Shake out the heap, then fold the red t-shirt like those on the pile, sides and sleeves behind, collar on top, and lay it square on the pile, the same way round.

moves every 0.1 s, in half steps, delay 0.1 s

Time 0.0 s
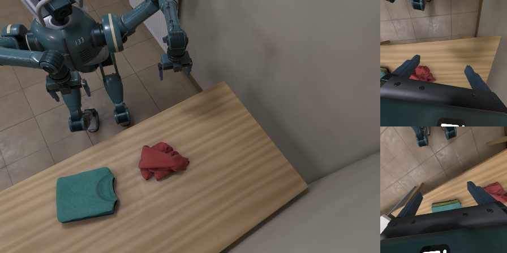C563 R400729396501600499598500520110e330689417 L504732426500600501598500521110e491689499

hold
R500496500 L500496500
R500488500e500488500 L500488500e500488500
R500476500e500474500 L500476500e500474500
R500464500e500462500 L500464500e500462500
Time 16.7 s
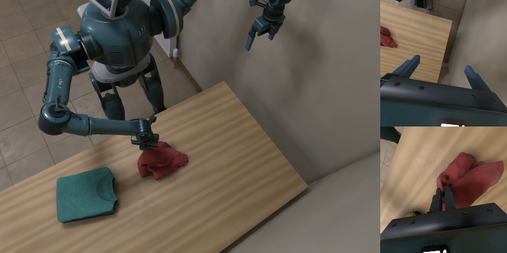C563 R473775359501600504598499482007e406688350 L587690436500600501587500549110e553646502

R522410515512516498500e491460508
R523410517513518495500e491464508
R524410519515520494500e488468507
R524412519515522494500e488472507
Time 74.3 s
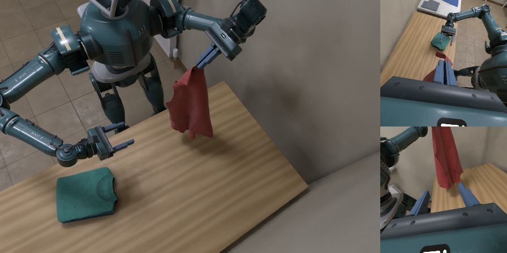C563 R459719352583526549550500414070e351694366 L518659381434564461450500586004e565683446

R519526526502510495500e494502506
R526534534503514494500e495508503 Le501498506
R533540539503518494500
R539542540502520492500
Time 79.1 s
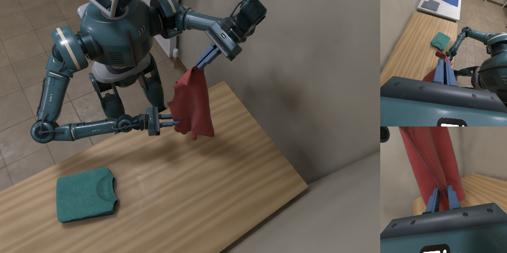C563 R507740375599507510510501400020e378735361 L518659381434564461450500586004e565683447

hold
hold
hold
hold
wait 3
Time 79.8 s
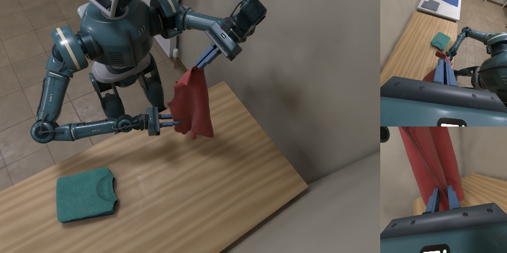C563 R507740375599507510510501400020e378735361 L518659381434564461450500586004e565683447

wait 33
R500500500500500500490
R500500500500500500490
R500500500500500500492
R500500500500500500495
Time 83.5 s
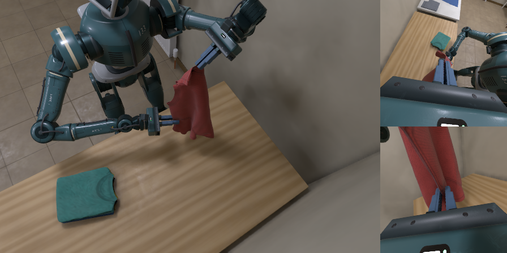C563 R507740375599507510510501400010e378735361 L518659381434564461450500586004e565683447

hold
hold
hold
hold
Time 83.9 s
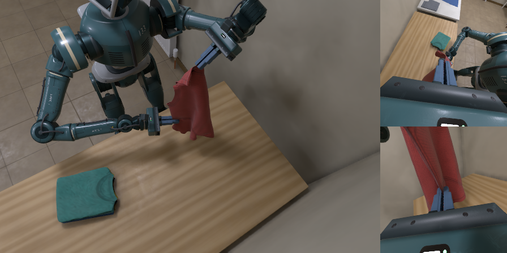C563 R507740375599507510510501400003e378735361 L518659381434564461450500586004e565683447

hold
hold
hold
hold
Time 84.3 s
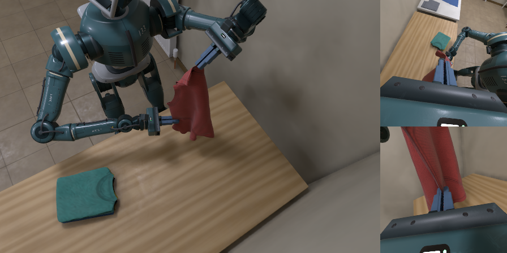C563 R507740375599507510510501400003e378735361 L518659381434564461450500586004e565683447

hold
hold
hold
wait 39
R492494493497498504500 L504500503
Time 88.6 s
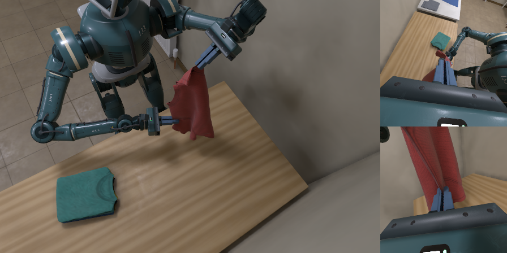C563 R507740375599507510510501400003e378735361 L518659381434564461450500586004e565683447

R482486489497496506500 L510500506
R472476483497492511500 L515500510
R469468481497490515500 L519500513
R467464477495492516500 L519500513502500499500
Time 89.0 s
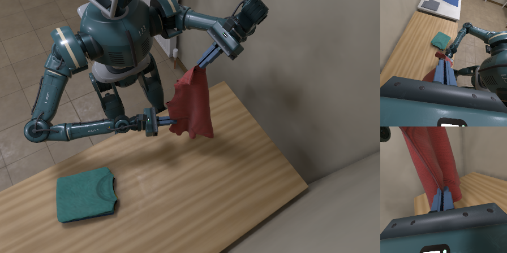C563 R504737373598511513513499401003e376725357 L520659382434564461450500586004e566683448

R467466477495492516500 L519502513
R467466477495492516500 L519502513
R468460476495492516500 L519502513499502498500
R469458478495490516500e502374520 L519502513
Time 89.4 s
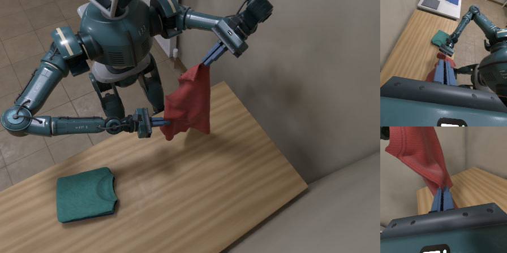C563 R496730369596523519519499402003e372696354 L524659384434565462449500586004e567684450

R469456478495490519500e501384530 L521502513501500497500
R469450478494488522500e505384538 L524504514
R469442478492488523500e507390544 L525504516
R471438482492488523500e507410544 L526504518502500499500
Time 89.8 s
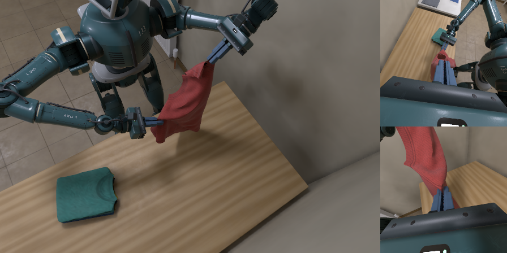C563 R490720364590536525527499404003e372670360 L529660387435566462450500587004e568684453

R475438484493488525500e508428543 L525504516
R480438486491488526500e513438539 L524506514501500497500e507496521
R484434488488490527500e513448536 L525508516e509492527
R486434492487490526500e514458529 L525510516501500497500e507496524
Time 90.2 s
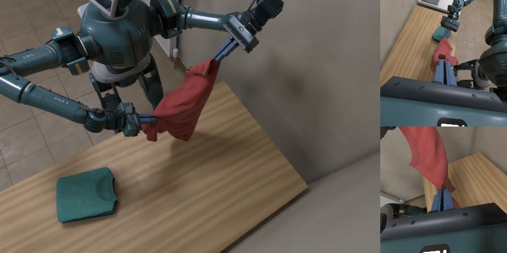C563 R484708361581551529534500406003e373654369 L533661390435567463450500586004e570684456

R483432491487490526500e515466523 L525514516503500496500
R485430490487490526500e520474516 L523516512
R486430492487490526500e525480511 L525518511501500497500
R489428492488490527500e532482507 L526518513501500497500e507502524
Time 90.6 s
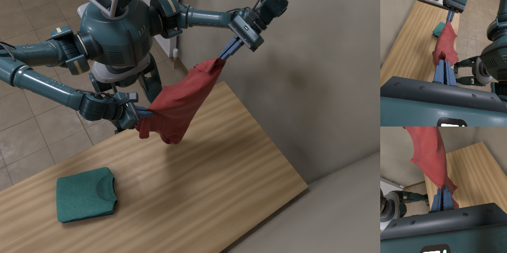C563 R480692359565570529542498409003e377646374 L539664393437569464450500586004e572685461

R490428494487492526500e538486502 L524518514501500497500e507496528
R491434496488492523500e538492499 L520516512501500497500e506500522
R494444497490492519500e538496495 L517516509
R496458497494494515500e533496493 L512512505502500499500
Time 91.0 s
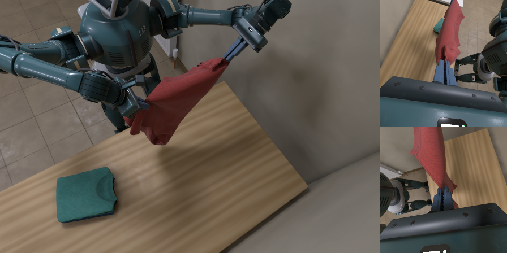C563 R477677358548584525548498412003e384643375 L544668396438570464450500586004e573685466

R499472498496496509500e524496498 L509508504
R497486499498498505500
R497496499
hold
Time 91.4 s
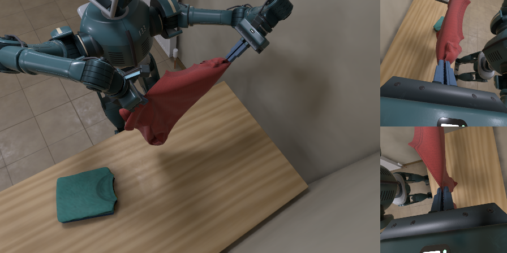C563 R477670357541588523550500414003e389642375 L546670397438570465450500586004e573686467

hold
hold
hold
hold
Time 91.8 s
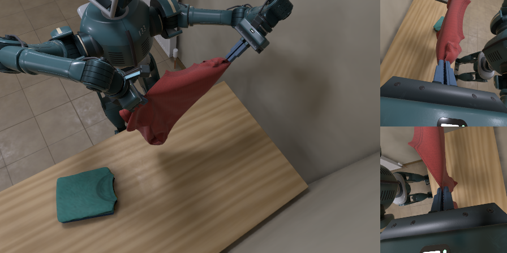C563 R477670357541588524550500414003e390642375 L546669397438570465450500586004e573686467

hold
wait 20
R503496501498500501500 L500512500498500501500
R504492503 L500526500497500504500
R507488505497500504500 L500540500493500508500
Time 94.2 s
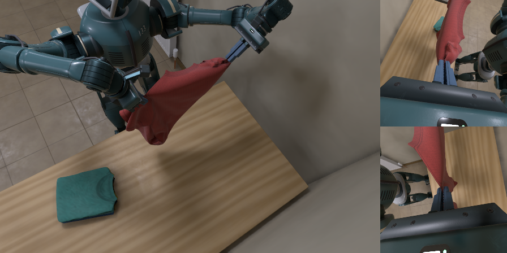C563 R477670357541588523550500414003e390642375 L546670397438570464450500586004e574687468

R511486508497500504500 L497552499491500512500
R514482508497500506500 L496562497490500515500
R516480507497500506500 L494568494491500517500
R516480507497500506500 L492570493489502518500
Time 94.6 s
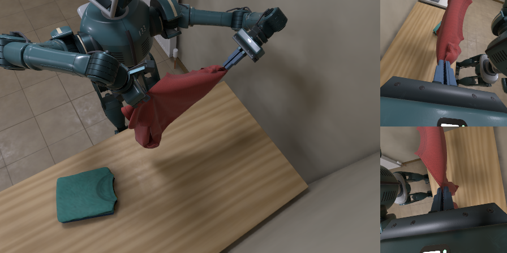C563 R479667358538590522550500413003e394640376 L545681396433562460450500586004e576696475

R514484508497500506500 L490568494489502518500
R514484508496500505500 L490564494489500518500
R514484508496500505500 L488562491489500518500
R514486508496500505500 L481560487491500517500
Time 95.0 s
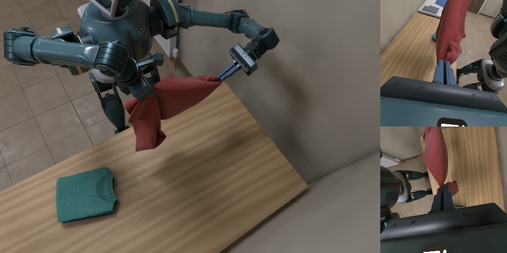C563 R482663360533592519550500413003e400638379 L543696395425549457450500587004e576706484

R514488508497500504500 L475558484490500515500
R513488507497500504500 L468556479490500515500
R511488508 L458556475491500517500
R511490508497500504500 L454554471492500514500e494530497
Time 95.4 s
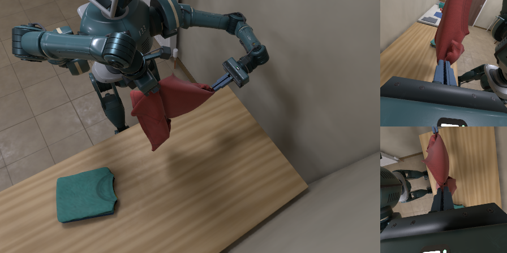C563 R485660362530594517550499413003e405637381 L538708392419536454450500587004e575713488

R513490507 L450550468492500514500e493530492
R511492508499500503500 L451544470492500514500
R510494506499500503500 L455536473493500513500
R506496503 L466526480493500508500
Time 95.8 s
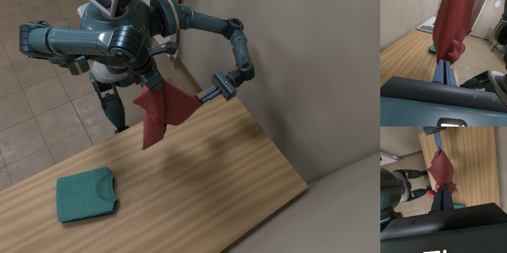C563 R488658363529595516550499413003e410636382 L528718386416525452451500587004e573721486

R504496503498500501500 L476520486497498506540
L487512493497498504540
L500506500498500501540
L506504503500500500532
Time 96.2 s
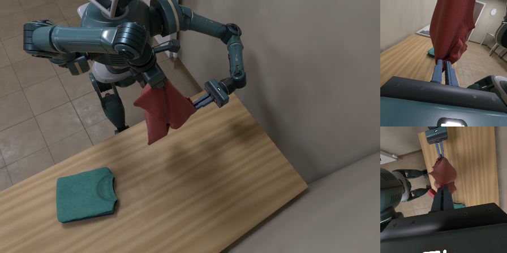C563 R489658364527595515550499413003e412636383 L521724382415518451450500587013e572725484

L506504503
L511502508
L518502511
L528502517
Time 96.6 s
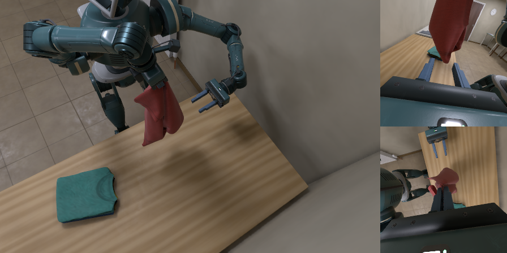C563 R489658364527595515550499413003e411636383 L523724383415517451450500587045e572725485

L538502522
L546504529
L552506531
L554504531
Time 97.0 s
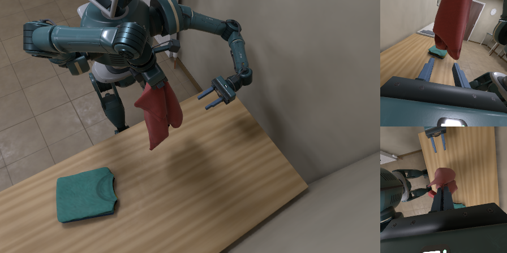C563 R489658364527595515550499413003e411636383 L529725387415518451450500586045e572724490

L553504532
L549504530
L542504525
L531502519
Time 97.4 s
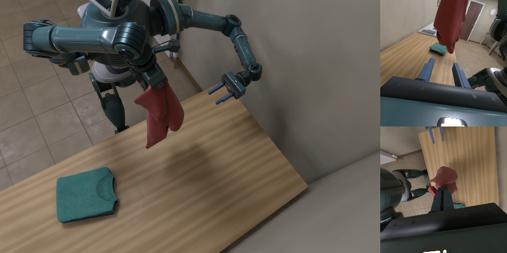C563 R489658364527595515550499413003e411636383 L542726394415518451450500586045e572721495

L521502513
hold
hold
L500500500
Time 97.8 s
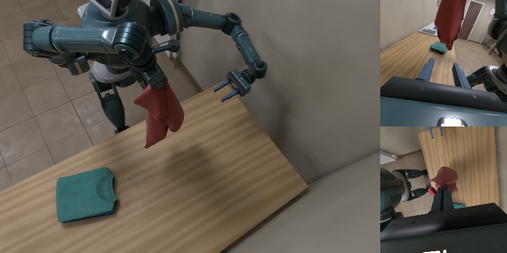C563 R489658364527595515550499413003e411636383 L547726397415518451450500587045e572721497

hold
hold
hold
hold
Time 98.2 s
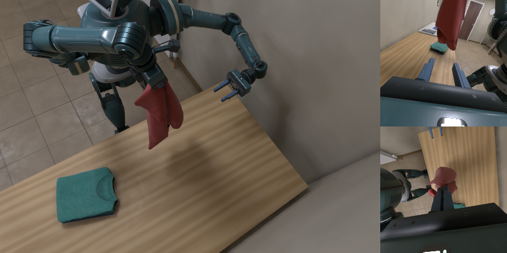C563 R489658364527595515550499413003e411636383 L547726397415518451450500587045e572721497

hold
hold
hold
hold
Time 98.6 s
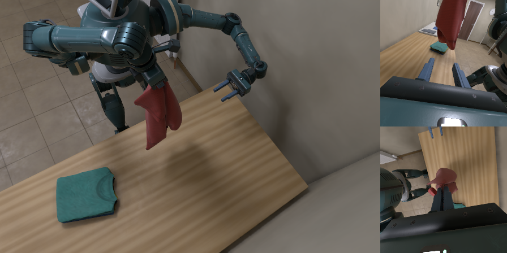C563 R489658364527595515550499413003e411636383 L547726397415518451450500587045e572721497

hold
hold
hold
hold
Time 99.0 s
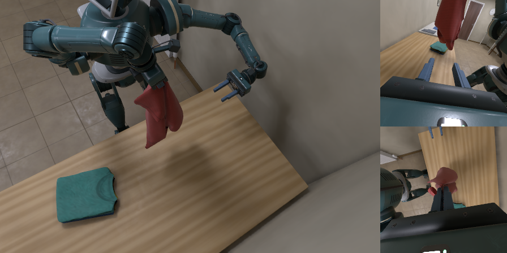C563 R489658364527595515550499413003e411636383 L547726397415518451450500587045e572721497

hold
hold
hold
hold
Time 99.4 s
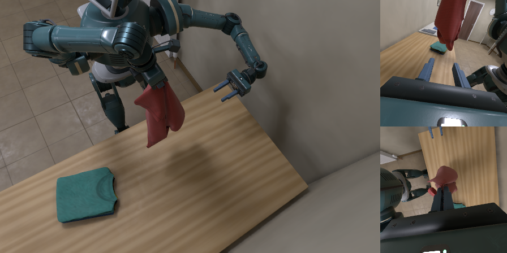C563 R489658364527595515550499413003e411636383 L547726397415518451450500587045e572721497

hold
hold
hold
hold
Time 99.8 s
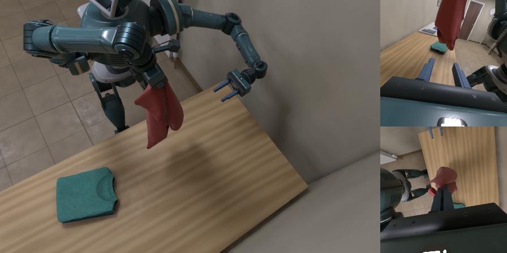C563 R489658364527595515550499413003e411636383 L547726397415518451450500587045e572721497

hold
hold
hold
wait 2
R492550511e468498495
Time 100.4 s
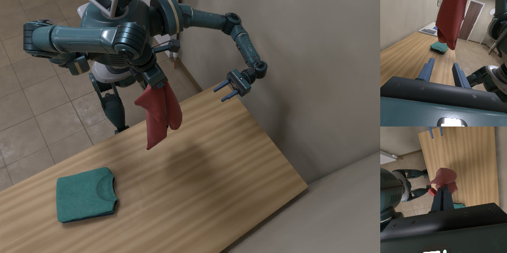C563 R489658364527595515550499413003e411636383 L547726397415518451450500587045e572721497

R485602522e439500489
R479622528e435508479
R479618528e446522466
R482614529
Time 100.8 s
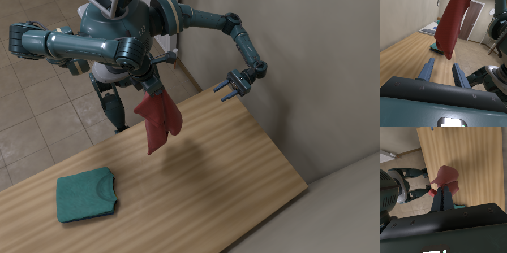C563 R487675368527595515550499413003e401637381 L547726397415518451450500587045e572721497

R487580521501500502500
R495526507
R505462493
R513410479
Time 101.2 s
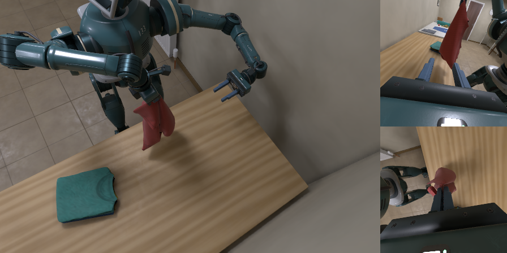C563 R484691372527595515550499413003e396640376 L547726397415518451450500587045e572721497

R518384474e540484519
R519382473e552484523
R519382473e566488523
R522466469e542506501
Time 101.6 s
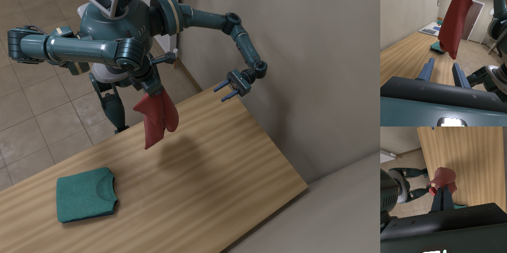C563 R487669367527595515550500413003e404638380 L547726397415518451450500587045e572720497

R524598461e502528467
R524688452e484548443
R516660463e490542453
R507572487e495520480
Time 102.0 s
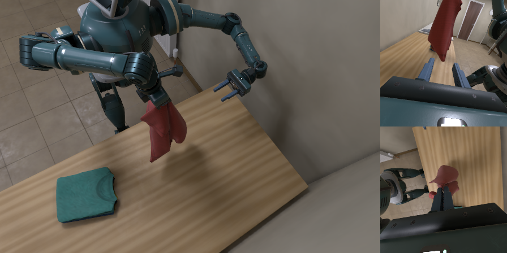C563 R492682358526595515550500413003e408643374 L547727397415518451450500587045e572720497

R493456513499500498500e495488512
R482354533e501460543
R476302543e520452560
R477388545e499468539
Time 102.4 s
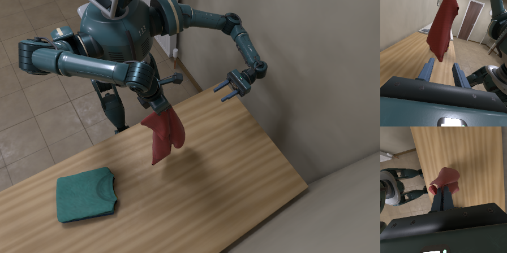C563 R491677359527595515550500413003e408641376 L547726397415518451450500587045e572721497

R479528537e458492503
R478614526e438510480
R478630526e445516476
R482618529e459516480
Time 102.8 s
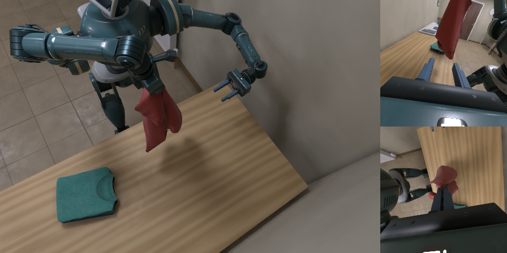C563 R487674368527595515550500413003e402638379 L547727397415518451450500587045e572721497

R493542513e486506492
R508446486e517492509
R518388474e540486519
R519378473e553486521
